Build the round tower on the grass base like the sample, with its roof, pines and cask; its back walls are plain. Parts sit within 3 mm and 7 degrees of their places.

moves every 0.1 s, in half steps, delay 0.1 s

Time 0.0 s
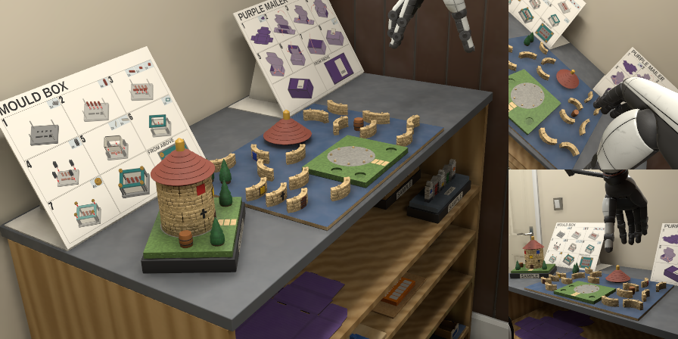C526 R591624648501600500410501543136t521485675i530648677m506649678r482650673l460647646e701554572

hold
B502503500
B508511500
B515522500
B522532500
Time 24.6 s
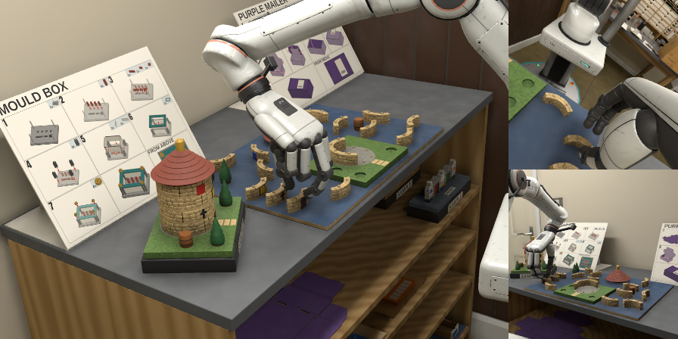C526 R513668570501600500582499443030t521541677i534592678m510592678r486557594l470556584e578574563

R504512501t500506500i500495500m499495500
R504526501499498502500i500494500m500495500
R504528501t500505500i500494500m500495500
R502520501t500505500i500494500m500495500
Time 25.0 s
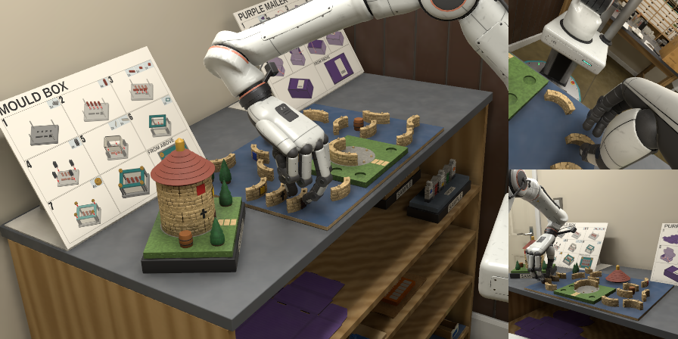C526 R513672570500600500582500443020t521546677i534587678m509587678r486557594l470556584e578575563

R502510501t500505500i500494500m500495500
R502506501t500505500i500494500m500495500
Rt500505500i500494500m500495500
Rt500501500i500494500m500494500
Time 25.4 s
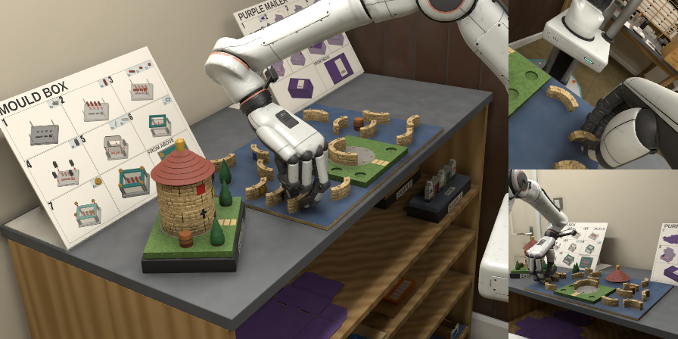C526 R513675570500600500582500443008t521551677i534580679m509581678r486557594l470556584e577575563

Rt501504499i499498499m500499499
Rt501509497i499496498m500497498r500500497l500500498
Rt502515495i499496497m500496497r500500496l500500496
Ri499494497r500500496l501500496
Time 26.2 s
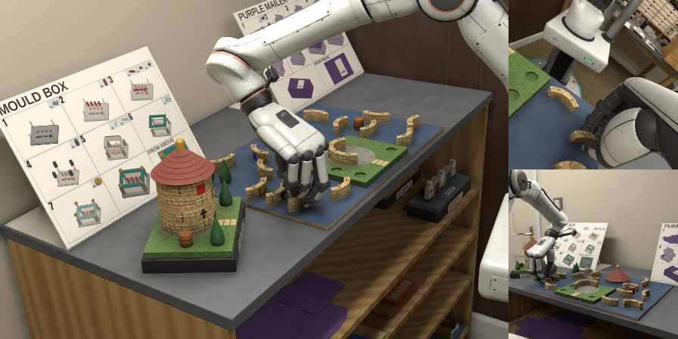C526 R513674571500600500583500444005t521553677i534579679m509580678r486557587l470557578e578575563

R547454550r500501496l500501497
R571458574
R583466587r499501496l500501497
R585472588
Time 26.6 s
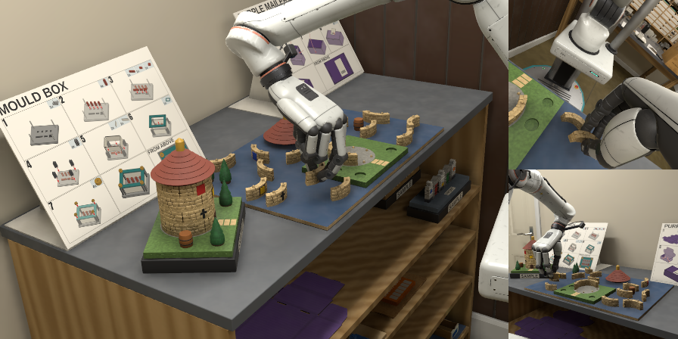C526 R525665583499600500582501443005t521553677i534579679m509579678r486558583l470558575e586569565

R586476590
R586480590r500502499l500501499
R585486588
R575496578
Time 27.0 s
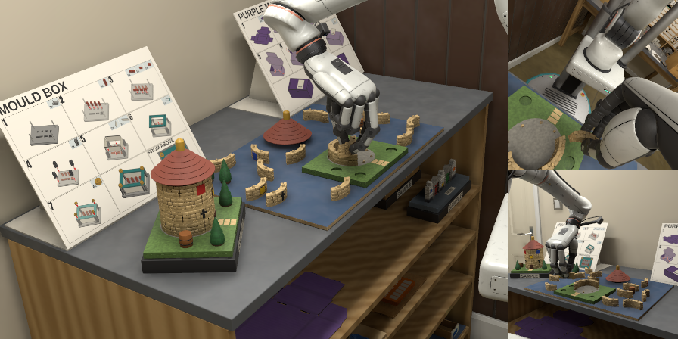C526 R543660602499600499582501443005t521553677i534579679m509579678r486559580l469559573e598563569

R553514557r499502499
R532526534
R514520514
R506506502503500497500
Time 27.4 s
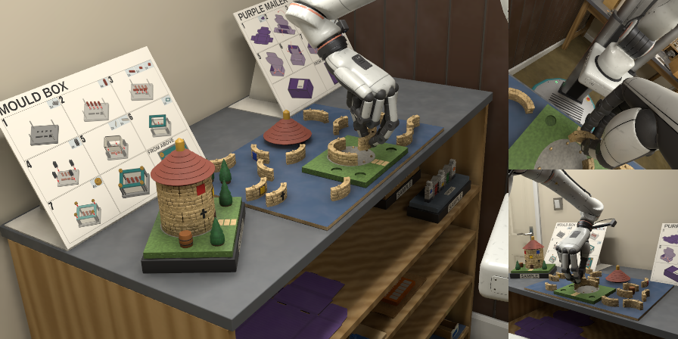C526 R553663612499600499582500443005t521553677i534579679m509579678r485561579l469560572e602562572

hold
hold
R500514500498506499500
R499528502497512501500
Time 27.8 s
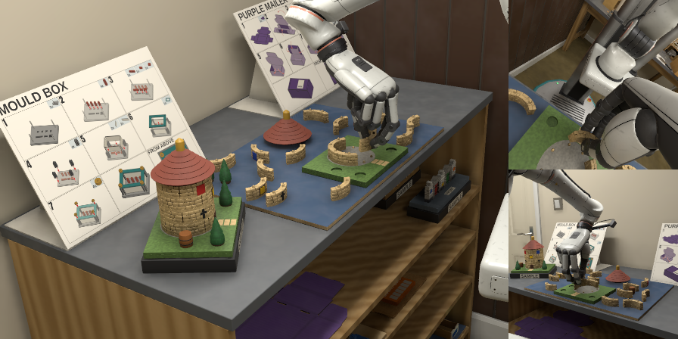C526 R553664612500600500582500443005t521553677i534579679m509579678r485561579l469560572e602562572

R496532505
R497524503
R499516502
R502510501
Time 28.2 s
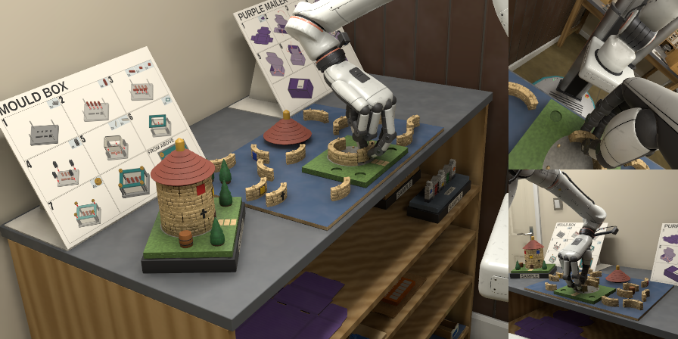C526 R552670613500600499579499439005t521553677i534579679m509579678r485561579l469560572e599564575

R502506501
R502504501
hold
hold
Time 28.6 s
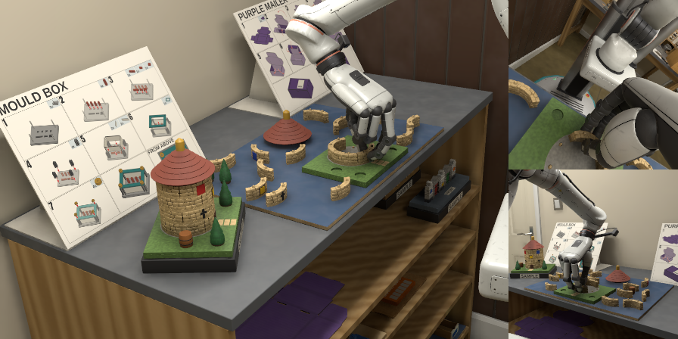C526 R552671613500600499579499439005t521553677i534578679m509579678r485561579l469560572e599564576

R503502499t501507499i499496499m500497499
R503504499t501500500i500499500m500499500
Rt500499500i500501500m500501500
Rt500499500i500502500m500502500
R500498500t500499500i500503500m500503500
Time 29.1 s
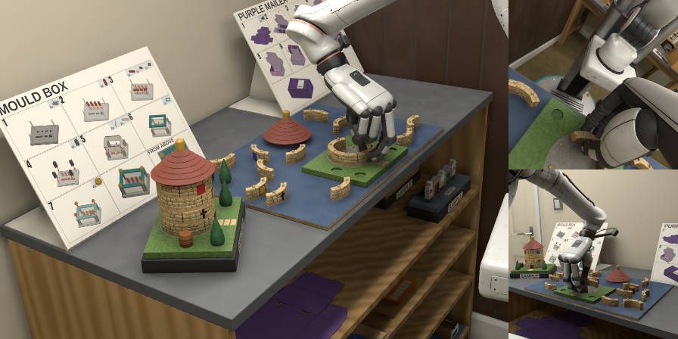C526 R552672613500600499579499439007t521551677i534579679m509580678r485561579l469560572e599564576

R502492501t500498500i500503500m500503500
R505474504t500492500i500509500m500508500r500498505l501497503
R513456511t500491500i500511500m500510500l500498504
R535454532500498500500r500497510l501497508
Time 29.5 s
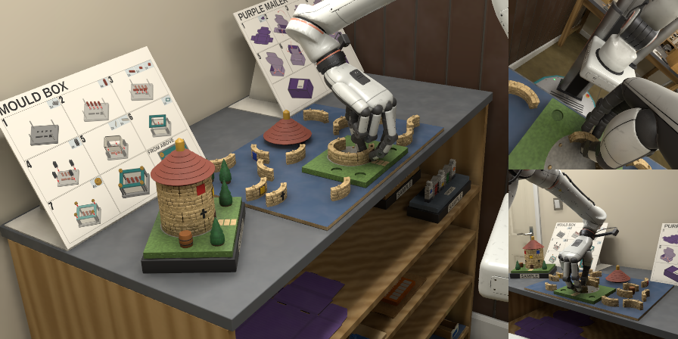C526 R552670614500600499579499439015t521548677i534583679m509584678r485561580l469559573e600564575

R560466557i500504499r500499506l501499505
R575486573501496498500r500500505
R578502577501496498500r500500503l501500502
R573512573501496498500r500500503l500500502
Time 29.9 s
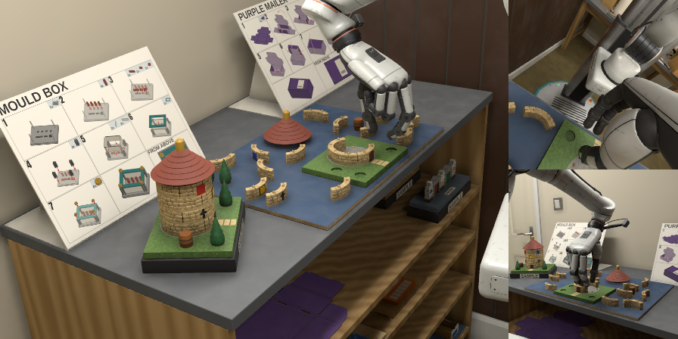C526 R563662625499600499581500441030t521541677i534592678m509592678r486558589l469556580e606562576

R567516566503496497500r500500503l500500502
R548520548r500499502l500500502
R530522528l501500502
R515516512501498498500r500499501
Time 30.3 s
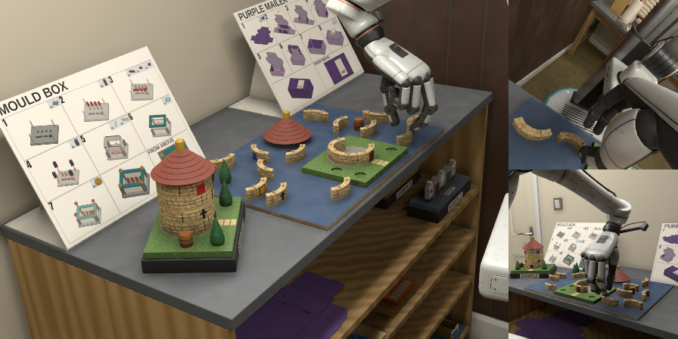C526 R577666638500600499582500443030t521541677i534592678m509592678r486558593l469556582e609562581

Rl501499501
hold
hold
hold
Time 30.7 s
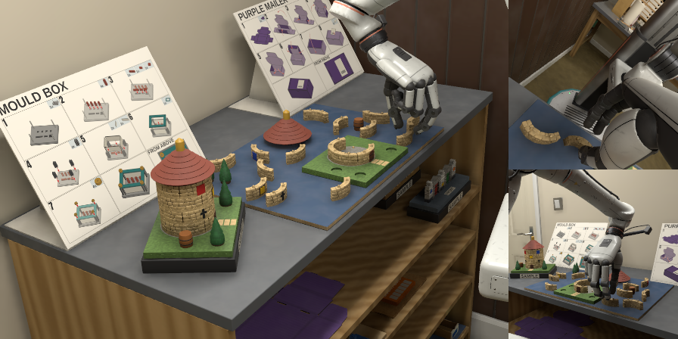C526 R578668640501600499582499443030t521541677i534592678m509592678r486557594l470555584e608563582

R500512500t501505500i500498501m500497500
R500526500t501507500i500496501m500495500
R501528498502500501500t500507499i500495500m500495500
R501522498t500506500i500493500m500494500
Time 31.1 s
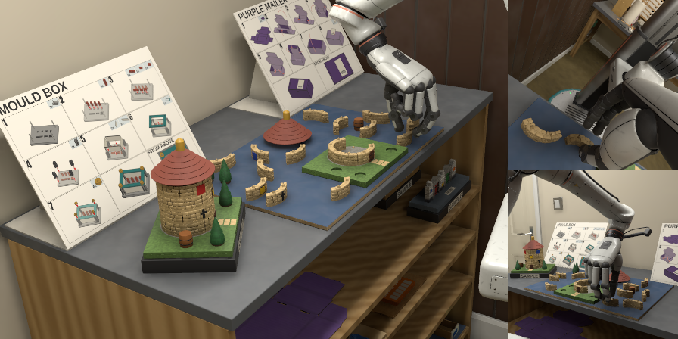C526 R578671640501600500582499443024t521545677i534590679m509590678r486557594l470555584e608564583

R501512498t500505500i500493500m500494500
R502506501t500504500i500494500m500494500
Rt500506500i500493500m500494500
Rt500505500i500493500m500494500
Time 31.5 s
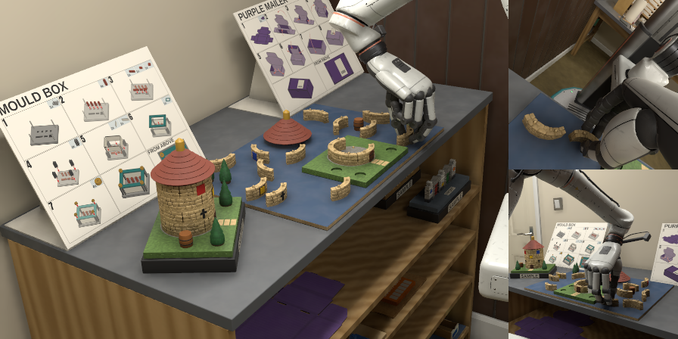C526 R578674640501600500582500443010t521551677i534582679m509582678r486557594l470555584e607564584

R501498498t500502499i499498499m500499499
Rt501506497i499497498m500498498r500500499l500500499
Rt501512495i498496497m499496497r500500496l501501497
Rt502514495i499494497m499494497l501501496
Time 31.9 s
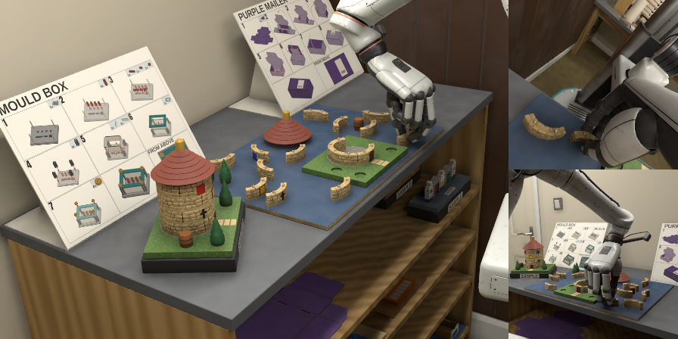C526 R578674640500600500582500443007t521552677i534580678m509580678r486557594l470555584e607564583

Rt501513496r500500496l501501496
R501496498i499493498r500500496l501501496
R497480497500492500500r500500496
R491462496500482500500r500501496l500501497
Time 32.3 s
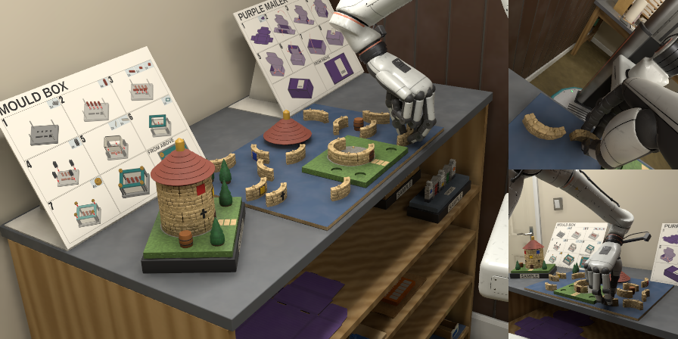C526 R578674640500600500582500443005t521554676i534580678m509580678r486557588l470557579e607564583

R479460492500468500500r500501496l500501497
R471470487500454500500
R467480485501446498500r500501496l500501497
R469484486501446498500
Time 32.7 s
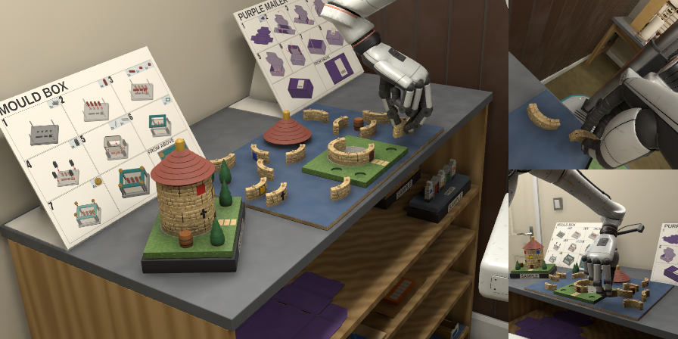C526 R574667639500600500593500464005t521553676i534579678m508580678r486557584l470558575e607562578

R467488485500446500500
R468488488500446500500r499502498l500501499
R466490487500444500500
R466490487502446501500
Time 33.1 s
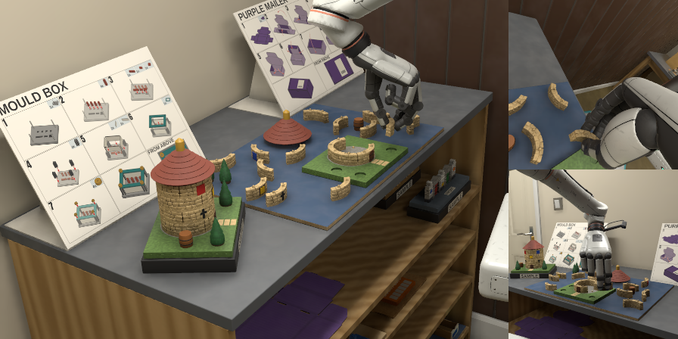C526 R567664636501600500600499505005t521553676i534579678m508580678r486559581l469559573e608559571

R469490486502446501500r500502499
R469488486499446502500
R469490486499446502500
R470492489502448501500
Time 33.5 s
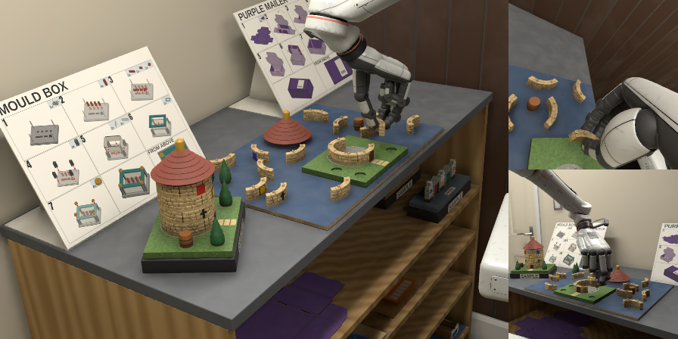C526 R559662633501600500589499546005t521553676i534579678m508580678r486561579l469560572e612557564

R470494489502450501500
R472498489499452502500
R479506492499464502500
R488512493501478503500
